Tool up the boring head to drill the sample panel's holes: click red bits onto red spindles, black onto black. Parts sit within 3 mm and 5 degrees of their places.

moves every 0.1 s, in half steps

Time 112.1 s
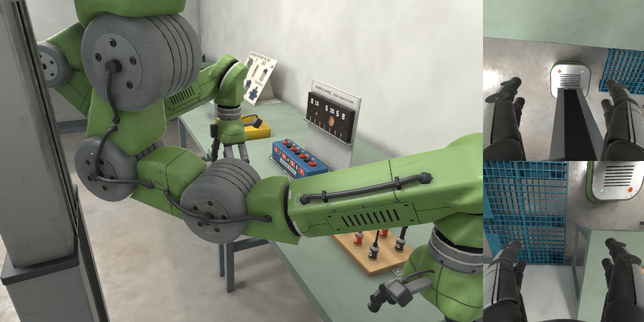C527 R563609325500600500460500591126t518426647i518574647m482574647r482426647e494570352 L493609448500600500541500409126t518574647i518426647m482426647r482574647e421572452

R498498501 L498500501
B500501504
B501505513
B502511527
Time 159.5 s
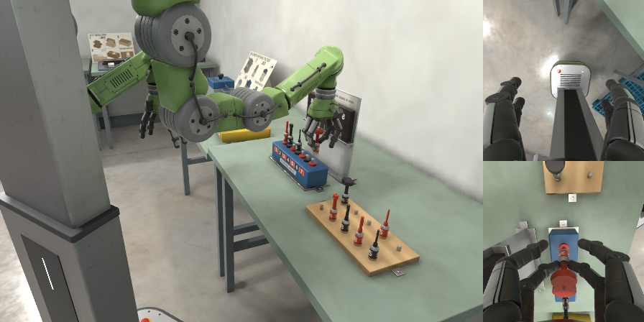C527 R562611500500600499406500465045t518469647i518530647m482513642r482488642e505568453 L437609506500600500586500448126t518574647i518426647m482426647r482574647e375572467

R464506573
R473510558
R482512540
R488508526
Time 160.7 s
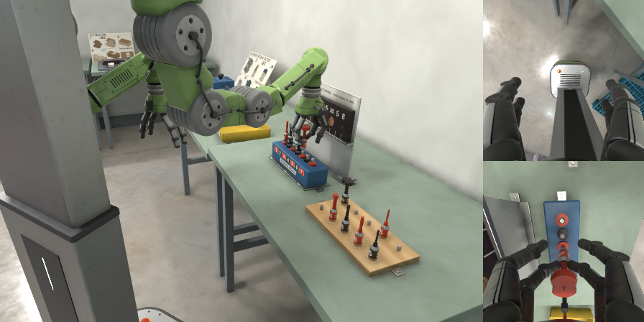C527 R556615515500600500406500465045t518469647i518530647m482513642r482488642e505569460 L437609506500600500586500448126t518574647i518426647m482426647r482574647e375572467

R500512500
R499512498
R497514499
R497512499
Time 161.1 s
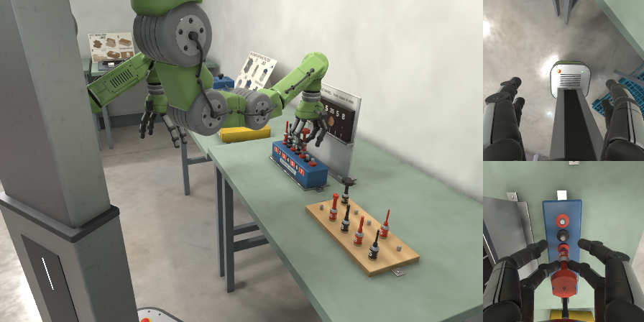C527 R557618515500600500406500465045t518469647i518530647m482513642r482488642e505571460 L437609506500600500586500448126t518574647i518426647m482426647r482574647e375572467

R497508499
R498504496
hold
hold
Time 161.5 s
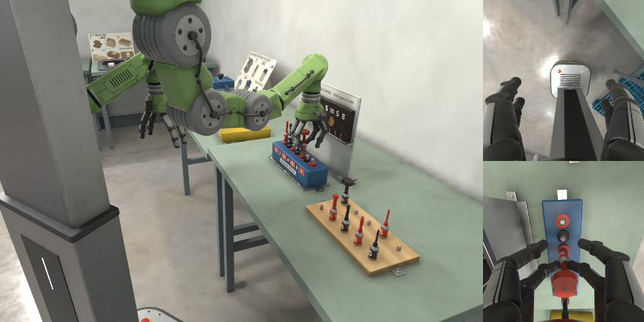C527 R557619515500600500406500465045t518469647i518530647m482513642r482488642e505571460 L437609506500600500586500448126t518574647i518426647m482426647r482574647e375572467

R497510499
R497518499
R497522499
R498526496
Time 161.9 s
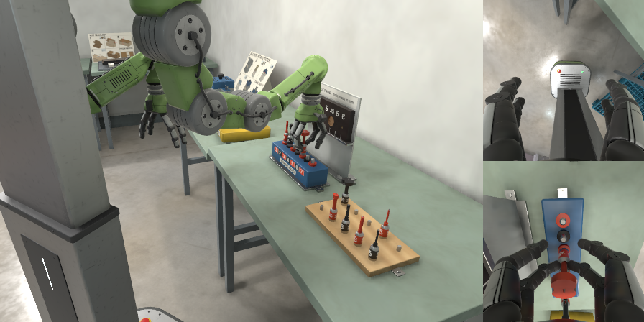C527 R557620516500600501406500465045t518469647i518530647m482513642r482488642e505572460 L437609506500600500586500448126t518574647i518426647m482426647r482574647e375572467

R498532496
R498534496
R496530497
R496528497
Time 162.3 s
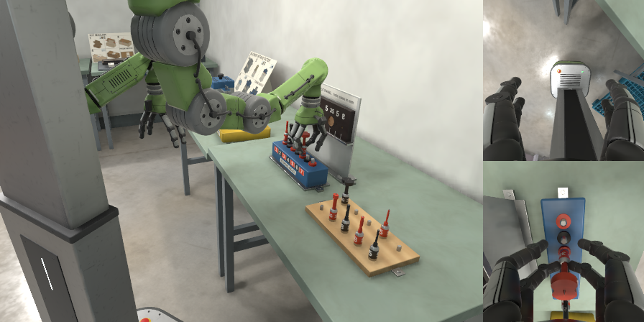C527 R557622516500600502406501465045t518469647i518530647m482514641r482488641e505573460 L436609505500600500586500448126t518574647i518426647m482426647r482574647e375572467

R496516497
R496502497
R497492499
R497486499
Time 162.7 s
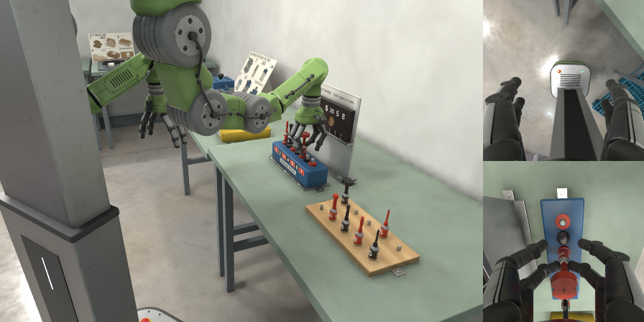C527 R557622515500600501406500465045t518469647i518530647m482513641r482488641e505573460 L437610506500600500586500448126t518574647i518426647m482426647r482574647e375572467

R496486497
hold
hold
hold
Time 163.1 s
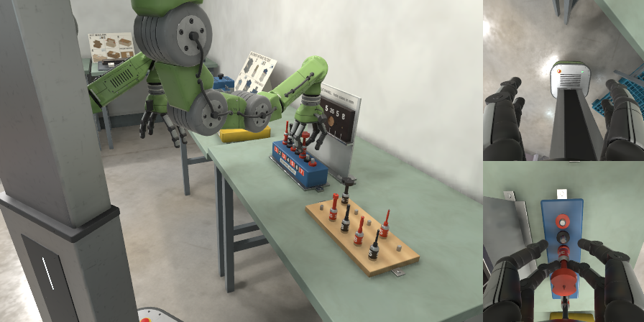C527 R557621515500600500406500465045t518469647i518530647m482513642r482487643e504572460 L437609506500600500586500448126t518574647i518426647m482426647r482574647e375572467

Rm500506499r500494499
Rm500507498r500493498
Rm500507498r500493498
Rm500511501r500489501
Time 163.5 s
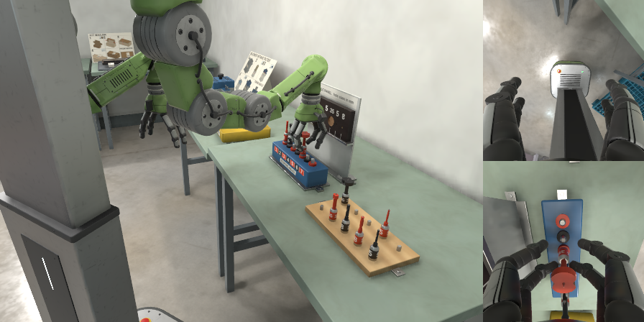C527 R557620515500600500406500465045t518469647i518530647m482517640r482483640e505572460 L437609506500600500586500448126t518574647i518426647m482426647r482574647e375572467

Rm500514504r500486504
Rm500509504r500491504
Rm500505503r500495503
R497500499m500503503r500497503
hold
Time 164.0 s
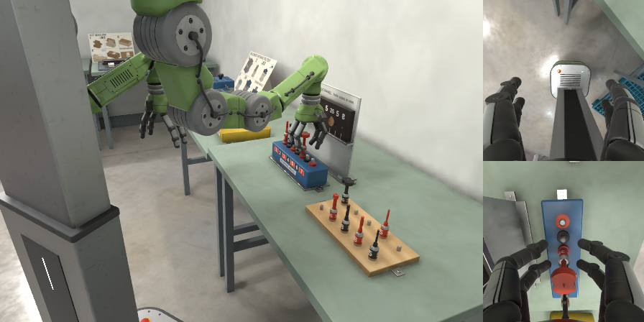C527 R557620515500600500406500465045t518469647i518530647m482530645r482471645e505572460 L437609506500600500586500448126t518574647i518426647m482426647r482574647e375572467

hold
hold
R505496482
R513492463
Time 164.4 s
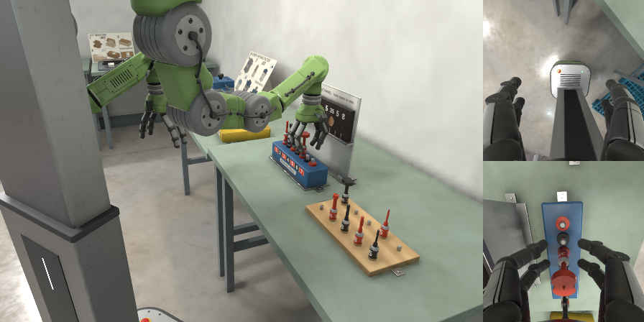C527 R557620513500600500406500465045t518469647i518530647m482531646r482469647e505572459 L437610506500600500586500448126t518574647i518426647m482426647r482574647e375572467

R520490441
R525490428
R526490412
R528492402
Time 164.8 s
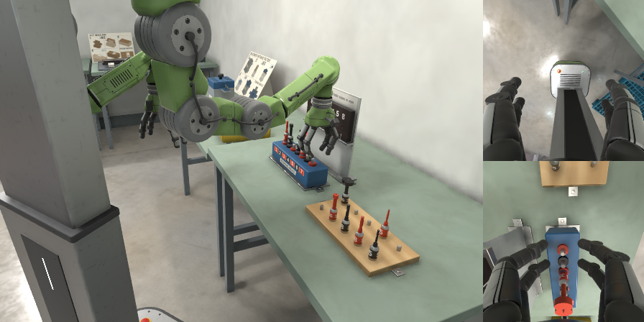C527 R563618497500600501406500465045t518469647i518530647m482531646r482469647e504573451 L437609506500600500586500448126t518574647i518426647m482426647r482574647e375572467

R525496397
R522498394
R520500395
R522500394
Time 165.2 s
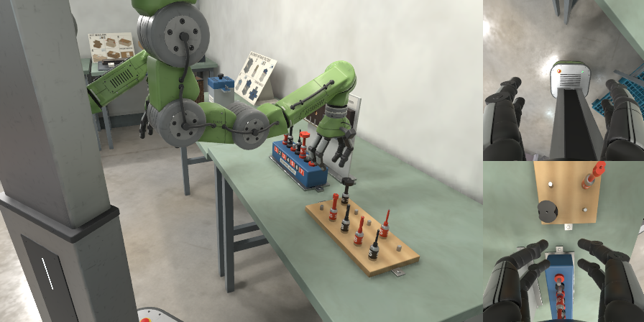C527 R568618475500600501406500465045t518469647i518530647m482531646r482469647e502575440 L437609506500600500586500448126t518574647i518426647m482426647r482574647e375572467

R520500395
R519500393
R519500393
R519500393
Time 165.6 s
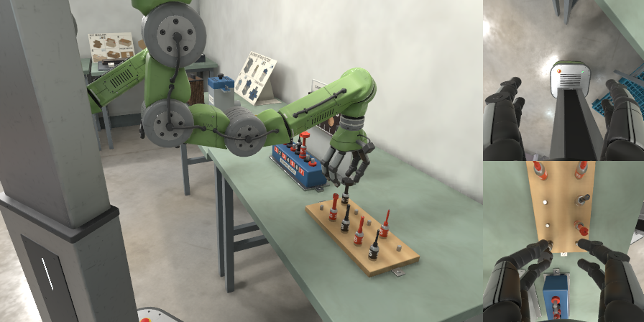C527 R572618452500600501406500465045t518469647i518530647m482531646r482469647e500575432 L437609506500600500586500448126t518574647i518426647m482426647r482574647e375572467

R520500395
R520500395
R519500393
R519500393
